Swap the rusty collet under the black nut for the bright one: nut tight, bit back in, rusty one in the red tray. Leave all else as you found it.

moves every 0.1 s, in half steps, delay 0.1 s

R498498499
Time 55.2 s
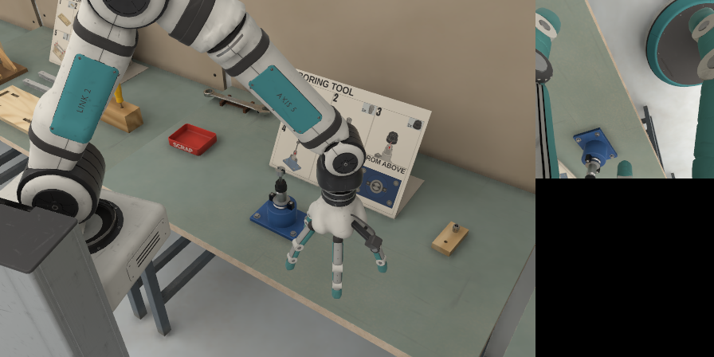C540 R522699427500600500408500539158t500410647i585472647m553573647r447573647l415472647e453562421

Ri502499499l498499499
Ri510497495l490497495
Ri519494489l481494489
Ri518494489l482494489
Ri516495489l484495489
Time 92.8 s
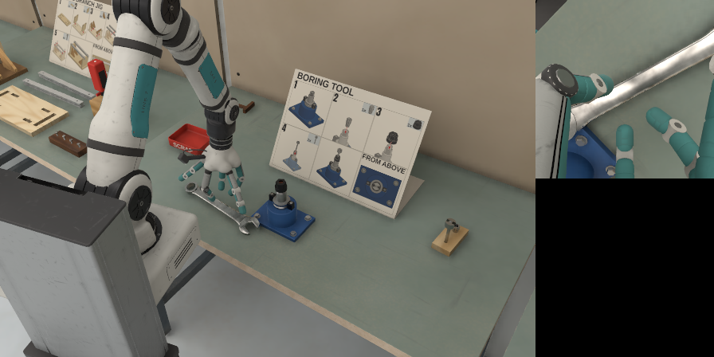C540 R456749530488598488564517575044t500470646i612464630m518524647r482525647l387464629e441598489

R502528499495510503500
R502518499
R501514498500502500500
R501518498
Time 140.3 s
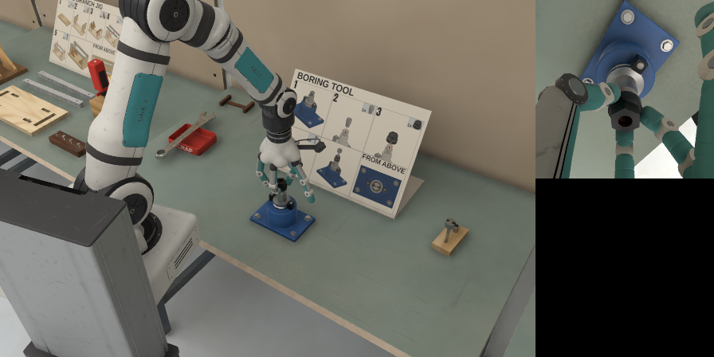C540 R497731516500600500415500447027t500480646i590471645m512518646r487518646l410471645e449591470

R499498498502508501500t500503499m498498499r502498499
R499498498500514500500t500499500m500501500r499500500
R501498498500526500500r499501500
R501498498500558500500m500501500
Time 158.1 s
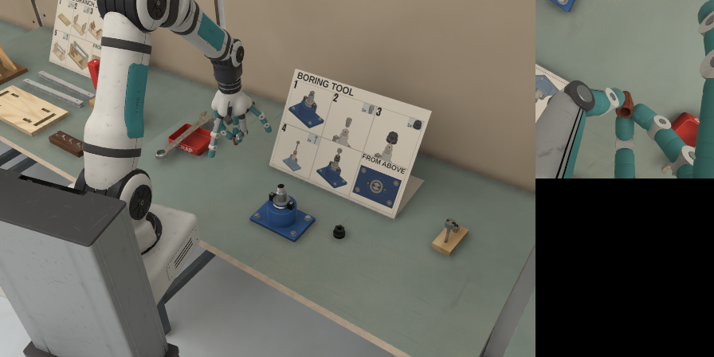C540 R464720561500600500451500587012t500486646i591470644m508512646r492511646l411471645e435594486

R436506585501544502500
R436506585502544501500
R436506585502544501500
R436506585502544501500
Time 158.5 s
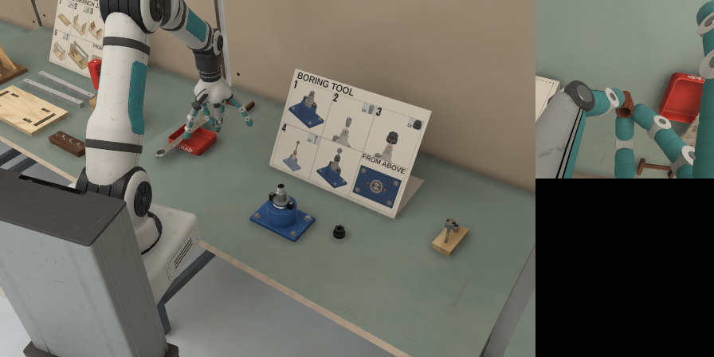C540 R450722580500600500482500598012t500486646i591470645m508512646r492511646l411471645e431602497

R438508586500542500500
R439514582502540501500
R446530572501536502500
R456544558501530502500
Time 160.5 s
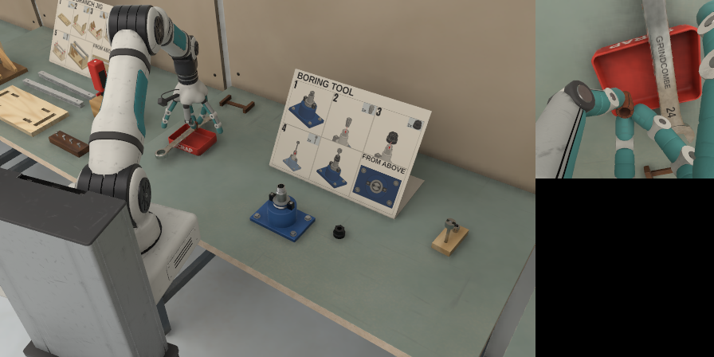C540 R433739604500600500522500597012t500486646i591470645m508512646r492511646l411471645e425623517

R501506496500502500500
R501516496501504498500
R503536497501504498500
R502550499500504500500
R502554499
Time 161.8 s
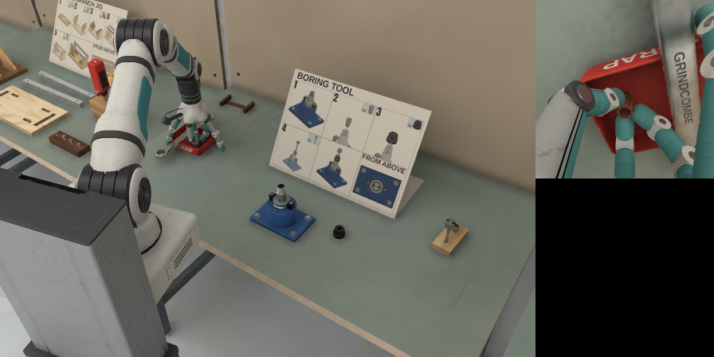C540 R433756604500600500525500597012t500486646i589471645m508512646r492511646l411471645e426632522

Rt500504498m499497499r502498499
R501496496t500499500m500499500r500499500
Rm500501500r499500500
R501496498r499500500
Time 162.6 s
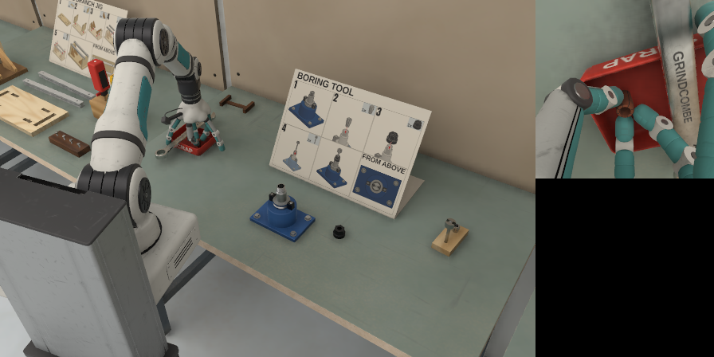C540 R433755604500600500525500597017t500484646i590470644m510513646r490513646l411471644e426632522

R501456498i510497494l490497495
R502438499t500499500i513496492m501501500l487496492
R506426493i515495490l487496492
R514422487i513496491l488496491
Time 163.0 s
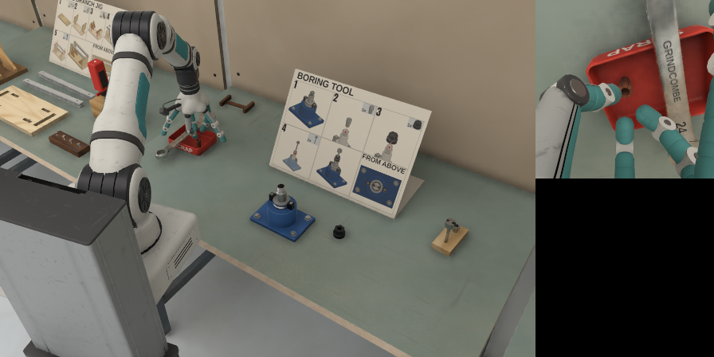C540 R433745604500600500525499597022t500481646i601467639m511515646r489516646l400467639e425627519

R530424475500498500500i509497493l491497493
R550432463500496500500l493498494
R574452445500494500500i503499498
R590474432500494500500
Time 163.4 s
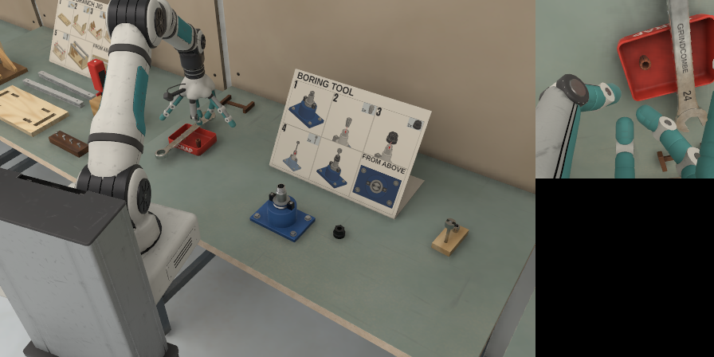C540 R443730596500600501523499597023t500481646i612463630m512516646r489516646l389464630e430613510

R599490425498492499500
R601496423498492499500i501500499
R603498424500492500500
R604498422500492500500
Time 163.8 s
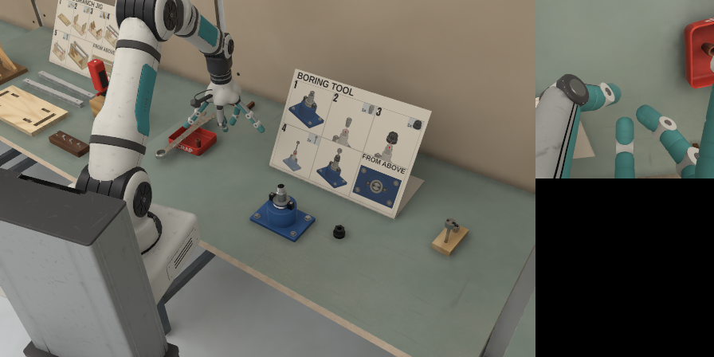C540 R465729581500600501517499599023t500481646i611464631m512516646r489516646l388463629e438607501

R604498422498492499500
R604498422498492499500i502499498
R604500422500492500500
R604498422501492498500
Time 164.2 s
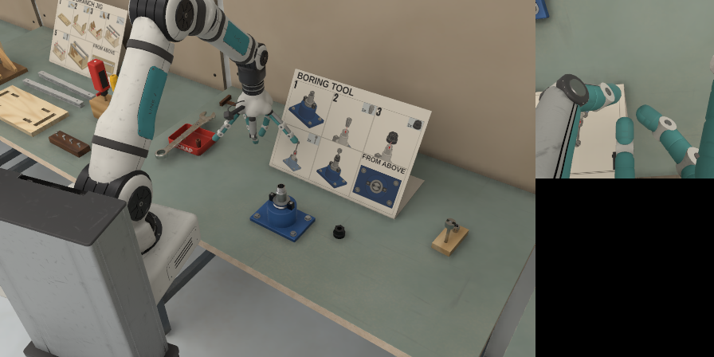C540 R484729566499600500512500599023t500481646i612464630m512516646r489516646l388463629e445604495

R602498421499492498500i501500499
R601498423498490499500
R603500424500490500500
R603500424501492498500
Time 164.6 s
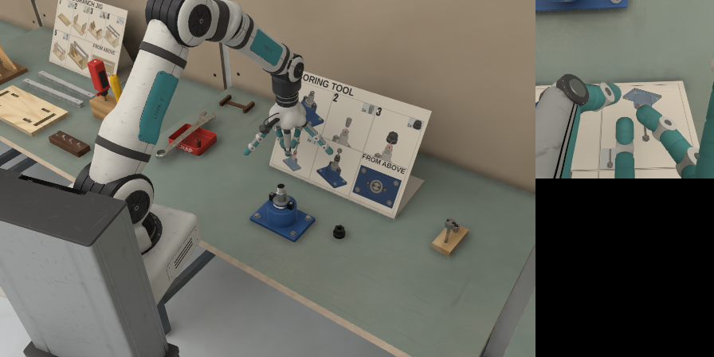C540 R506729550499600501505500600023t500481646i612464630m512516646r489516646l388463629e455603488

R603498424499492498500i502499498
R601498423498492499500
R601498423500492500500
R601500423501492498500i501500499
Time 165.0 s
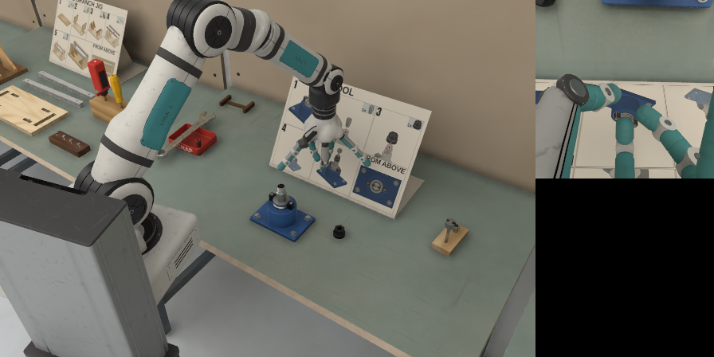C540 R528729534499600500499500600023t500481646i613463629m512516646r489516646l388463629e464605482

R601498423499492498500
R601498423499492498500
R601498423501492498500
R601498423500492500500
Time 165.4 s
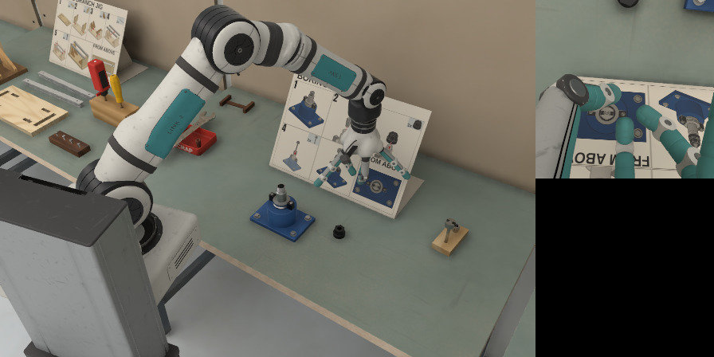C540 R553729516500600501492499600023t500481646i613463629m512516646r489516646l388463629e478612474

R601498425500492500500
R596498428499492498500
R579498437499494498500
R560498453501496498500
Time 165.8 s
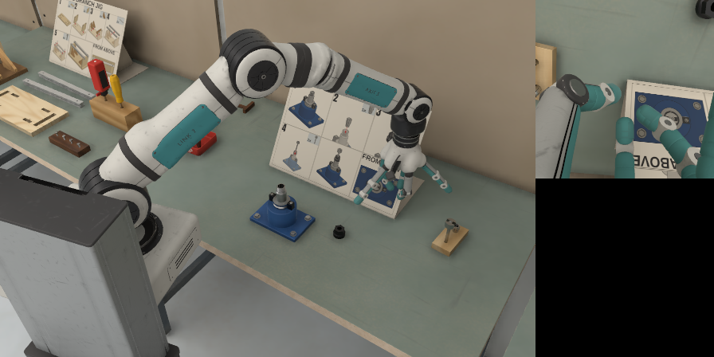C540 R574729501499600500486500599023t500481646i613463629m512516646r489516646l388463629e488621468

R540500470501498498500
R522504481
R509506490
R504506495
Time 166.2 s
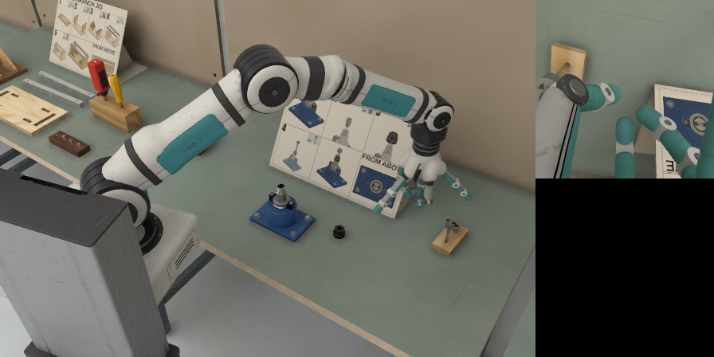C540 R580730496500600501485499599023t500481646i613463629m512516646r489516646l388463629e492626466

R499502498500498500500
hold
hold
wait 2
R496498501
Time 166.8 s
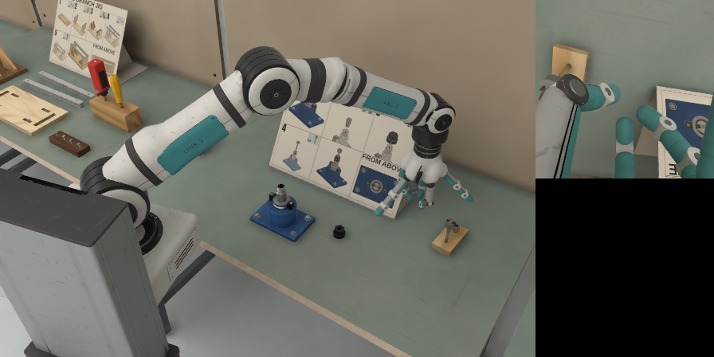C540 R580731496500600501484499599023t500481646i613463629m512516646r489516646l388463629e492626466

R493498502
hold
hold
hold
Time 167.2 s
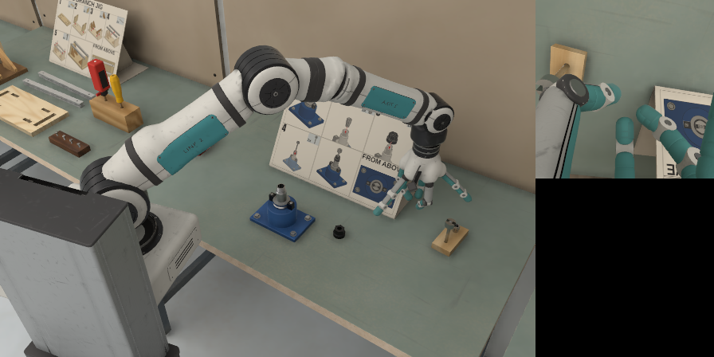C540 R580731497500600500484499599023t500481646i613463629m512516646r489516646l388463629e492626466

B499497500
B498487500
B495474500
B493463500
B492458500
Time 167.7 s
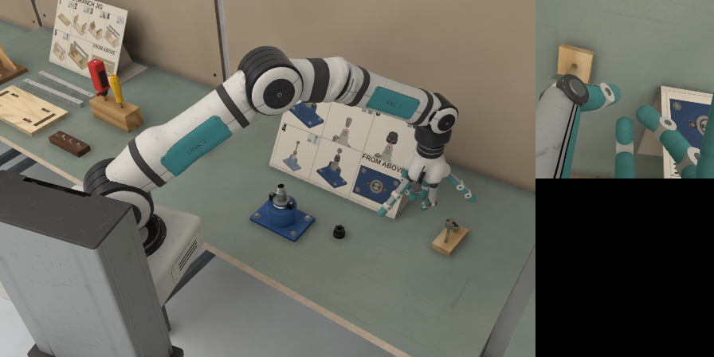C540 R585731493500600500484500599023t500481646i613463629m512516646r489516646l388463629e500626461

B492460500
B494469500
B497483500
hold
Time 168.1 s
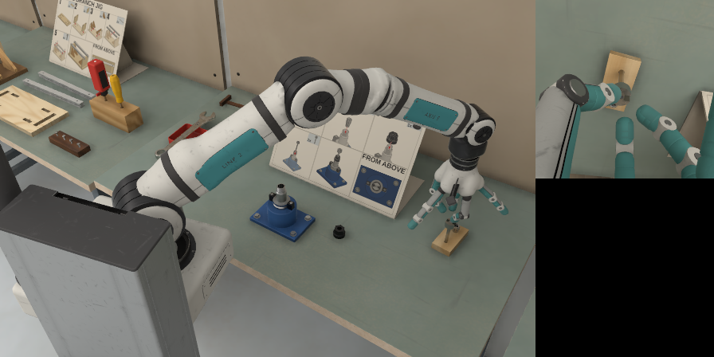C540 R599731483499600501484499599023t500481646i613463629m512516646r489516646l388463629e511626454

hold
hold
hold
hold
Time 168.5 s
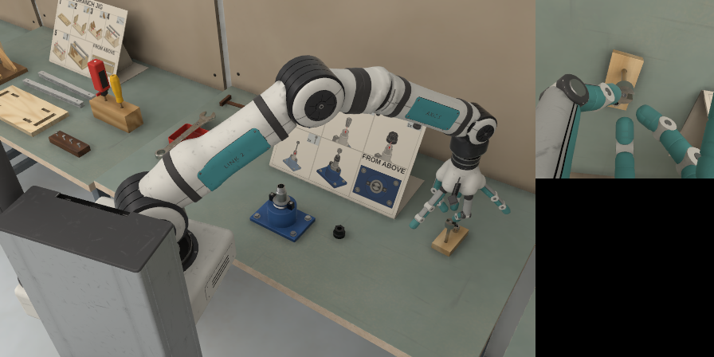C540 R599731484500600500484500599023t500481646i613463629m512516646r489516646l388463629e511626454

hold
hold
R498498501t500499500m501501500r499501500
R502500507t500495500m503504500r497504500
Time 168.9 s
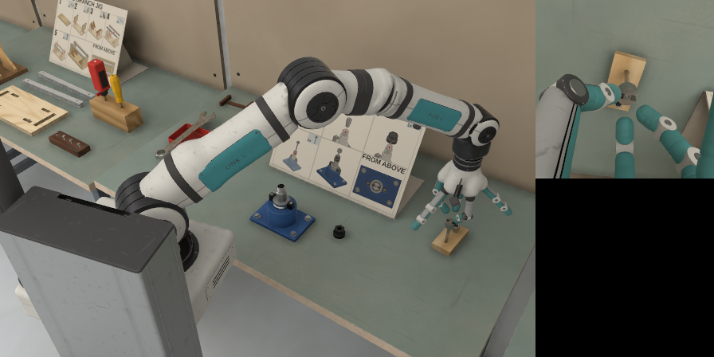C540 R599731484500600501484499599023t500481646i613463629m512516646r489516646l388463629e511626454

R510502515
R524508532
R534514547
R532526547
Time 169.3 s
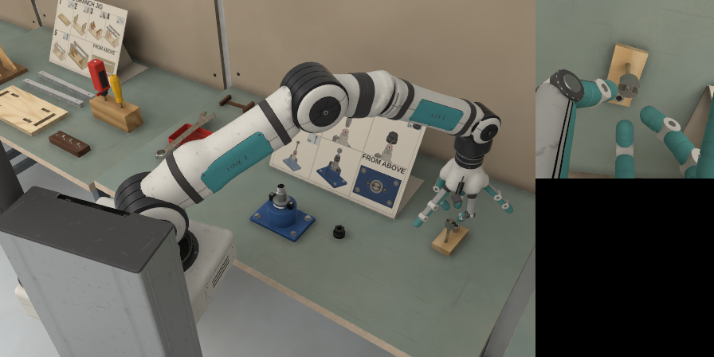C540 R602732488500600500484499599032t500476646i613463629m514519646r486519646l388463629e513631456

R525536536
R513548520501500498500
R503558505
R498558499
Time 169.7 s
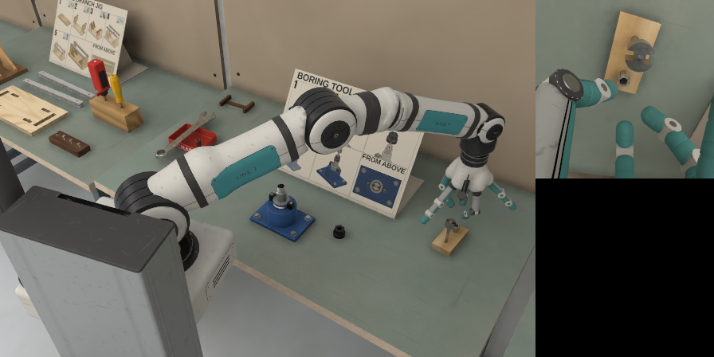C540 R608742496499600500484500599033t500476646i613463629m514520646r486520646l388463629e518648460

R499552498
R498538499
R496524499
R496512499
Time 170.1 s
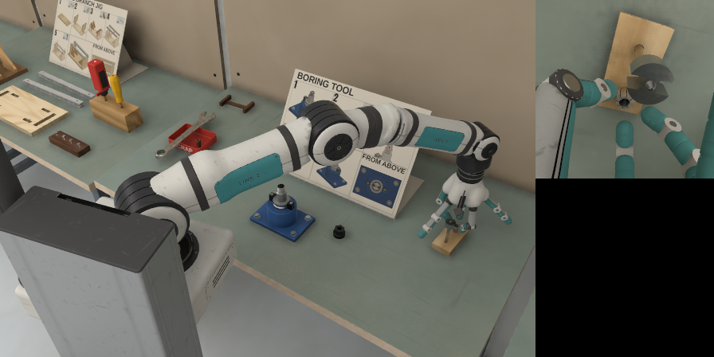C540 R608752496500600500484500599033t500476646i613463629m514520646r486520646l388463629e519653461

R498508499
hold
hold
hold
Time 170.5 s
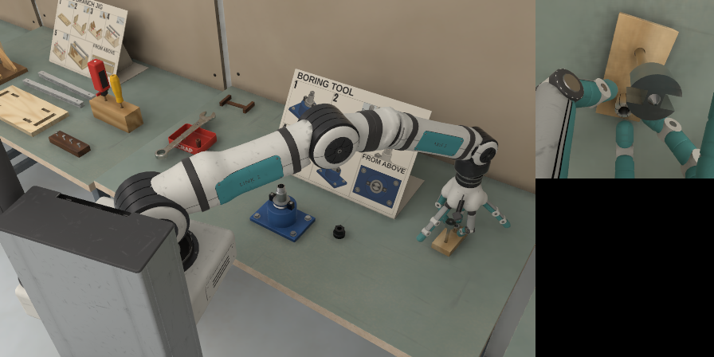C540 R608754496500600500484500599033t500476646i613463629m514520646r486520646l388463629e519655461

hold
R497500497t500501500m499499500r501499500
R497502497t500504500m497496500r503496500
Rt500508500m495494500r505493500
R498498499t500510500m494492500r506491500
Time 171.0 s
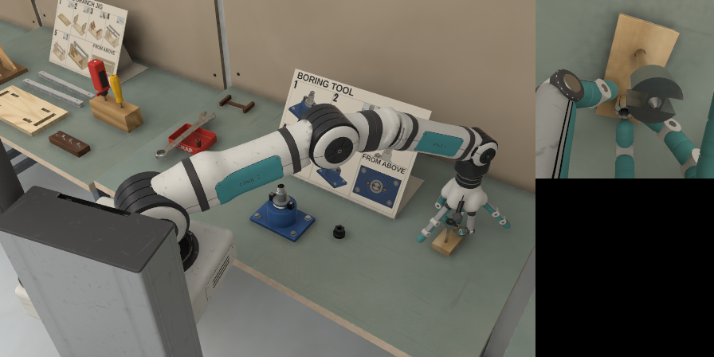C540 R608754495500600500484500599030t500477646i613463629m514519646r486519647l388463629e519655461

Rt500509500
Rt500503498i499500501m498497498r502497498l501500501
Rt500505497i496501503m497495497r504495497l505502504
Rt500507495i493502506m496494496r505494495l506502505
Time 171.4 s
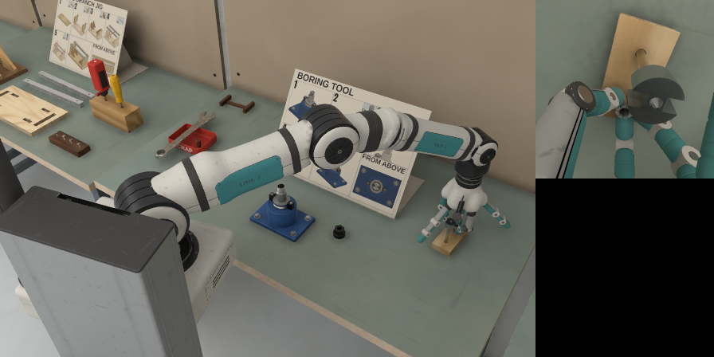C540 R608754496500600500484500599014t500485647i613463629m509512647r491512647l388463630e519655461

Ri494502505m496495497l506502505
Ri494502505l506502505
Ri494502505r503495497l506502505
Ri494502505l506502504
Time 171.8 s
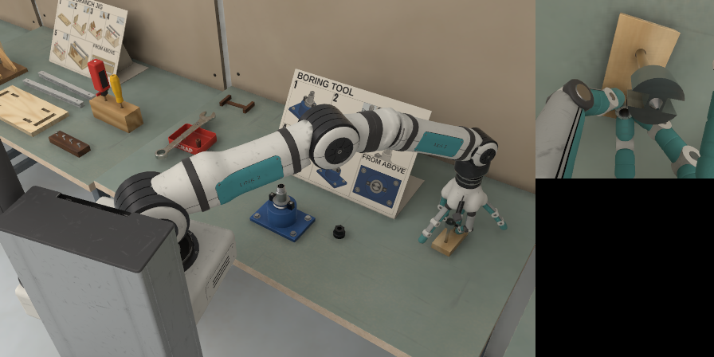C540 R608755496500600500484500599012t500486645i605466636m509511646r492511646l395466636e519655461

Ri494502504l506502504
R498488499l506502504
R498474499l507502504
R496450499i496501502l507502504
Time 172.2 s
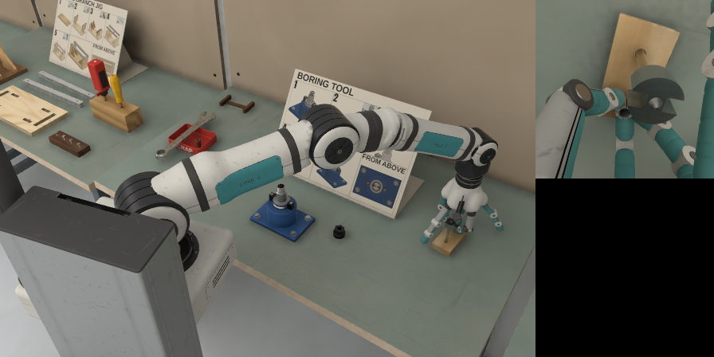C540 R608754496500600500484500599012t500486645i599468640m509511646r492511646l402468640e519655461

R496428499i495502503
R496414499i494502503l505502502
R496410499
R494408498500498500500i496501502
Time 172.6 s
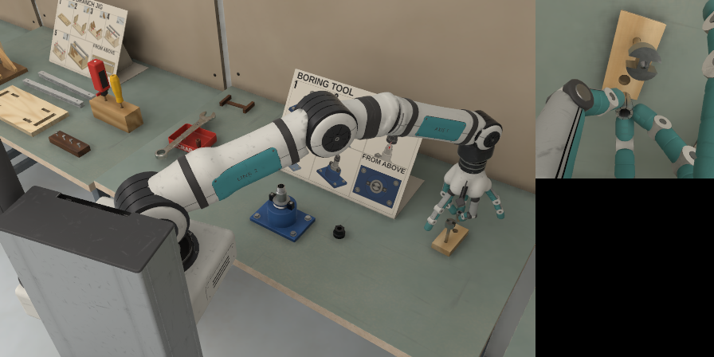C540 R608741496500600501484500599012t500486645i594470643m509511646r492511646l409470644e517646460

R488408499500494500500
R467412499500486500500
R445422496499476502500
R420444496498464501500
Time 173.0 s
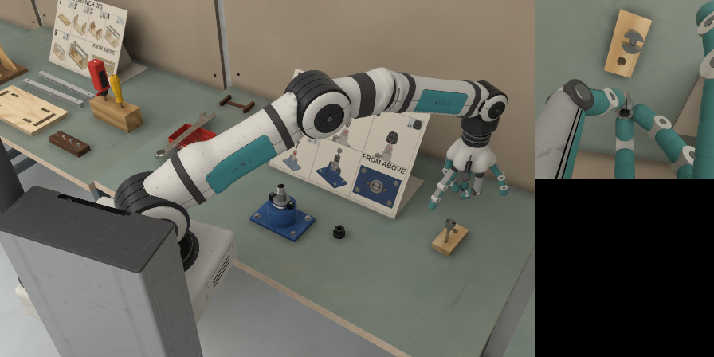C540 R604720495501600501477499597012t500486645i590471645m509511646r492511646l411471645e510628458

R401470496498454499500
R392488498500450500500
R391494495499450502500
R390498497499448502500
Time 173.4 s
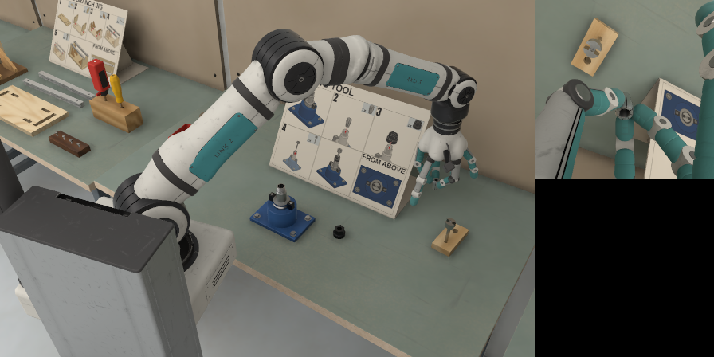C540 R583715495501600500446500584012t500486645i590471645m509511646r492511646l411471645e496608456

R389498501500448500500
R390498506500448500500
R391498510499448502500
R394498515499448502500
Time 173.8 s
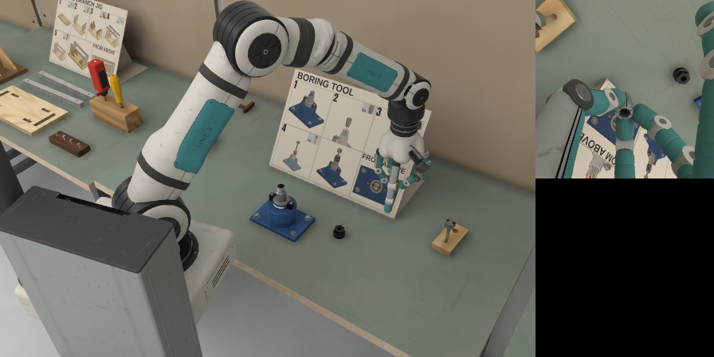C540 R560715496501600500418501558012t500486645i590471645m509511646r492511646l411471645e482597454

R394498519499448502500
R394498521499448502500i499501500m496495497r502494497
R397498526499448502500
R397498531500448500500
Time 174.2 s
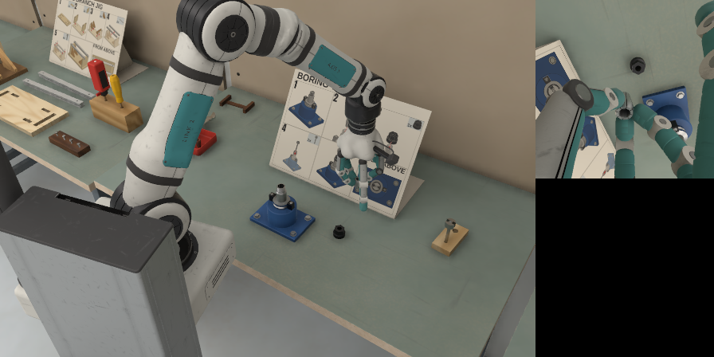C540 R540715500501600500404501527012t500486645i590471645m509511646r492511646l411471645e472592453

R398498535502450501500
R399498539501450502500
R401498540499450502500
R403500539499450502500
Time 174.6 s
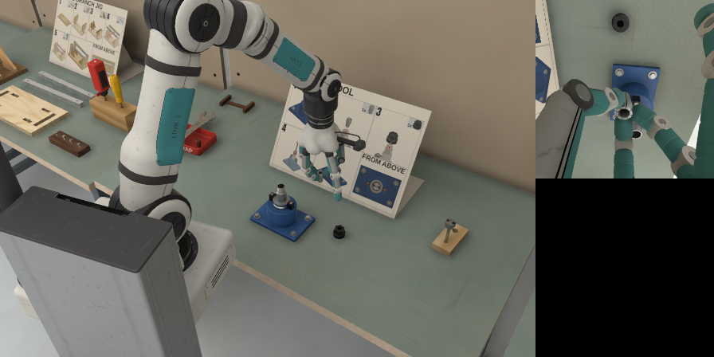C540 R516715508501600500401501484012t500486645i589472645m508511646r491511646l411471645e459587452

R410504536501452502500
R431516528502464501500
R453528518502476501500
R476528510499488502500
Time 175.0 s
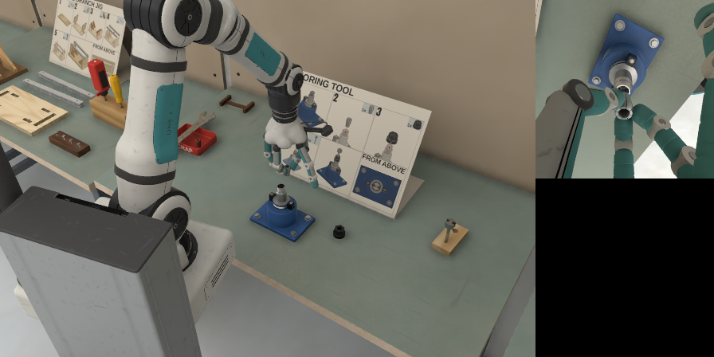C540 R500716515501600500410501457012t500486645i589472645m508511646r491511646l411471645e455586453

R491522504499496502500r504495497
R498516499502498501500
R499510496
R501504496
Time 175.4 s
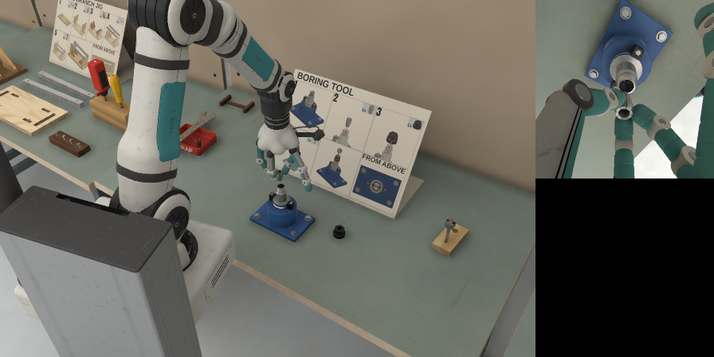C540 R497722517500600500413500451012t500486645i589472645m508511646r491511646l411471645e456587457

R501500498
hold
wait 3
R503498497
hold
